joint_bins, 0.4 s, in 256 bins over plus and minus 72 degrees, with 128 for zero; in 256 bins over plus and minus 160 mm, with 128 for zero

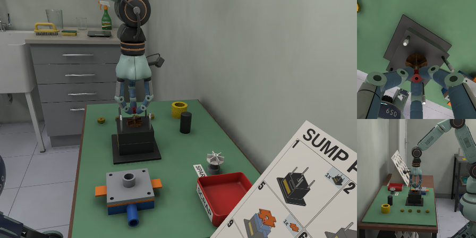R joints -6 11 116 -1 44 96, 398 40 140, 0 0 -100, 0 -100 0, 10, tips 0 -13 146, 11 6 146, -12 7 146. Torso joints 235. Base. Camera 331 -611 435, 26 86 -45, 96 -26 6

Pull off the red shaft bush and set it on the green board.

131 132 114 129 138 125 0 128 126 129 131 130 130 125 130 130 128 128 128 128
